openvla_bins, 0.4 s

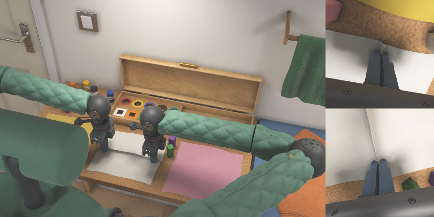R -34 189 1389, 0 75 67, 29 -64 71, 2. L -224 152 1431, 0 74 67, 29 -64 71, 2. Base. Camera 1882, 0 -74 -67

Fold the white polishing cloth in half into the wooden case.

128 122 123 128 128 128 0 128 122 123 128 128 128 0 128 128 128
